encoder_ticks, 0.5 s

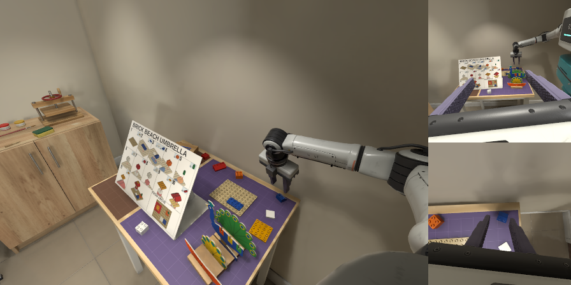R joints 36 73 -46 90 -125 86 104, 416 -584 83, 1 -37 -93, -100 -2 0, 49. L joints 4 42 34 111 123 -93 135, 378 272 377, 28 -95 -16, -96 -29 4, 128. Torso joints 387. Base. Head -37 32. Camera 142 -54 618, 68 -51 -53, -60 -80 0
2452,2882,1522,3077,625,3021,3233,49,2092,2523,2438,3315,3452,991,3579,128,387,0,0,2048,1628,2413

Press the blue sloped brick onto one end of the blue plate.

2440,2834,1518,2976,610,3012,3309,49,2092,2523,2438,3315,3452,991,3579,128,387,0,0,2048,1628,2413
